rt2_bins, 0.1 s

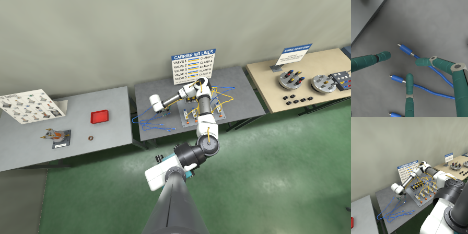R 496 -164 46, 0 -21 -98, 0 98 -21, 45, tips 0 -47 200, 17 10 200, -17 10 199. Base. Head -28 69. Camera 26 -33 1141, 32 -16 -93, -46 -89 0

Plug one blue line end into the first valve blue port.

0 127 127 127 128 128 127 189 128 128 128 128 128 128 128 128 128 128 128 128 128 128
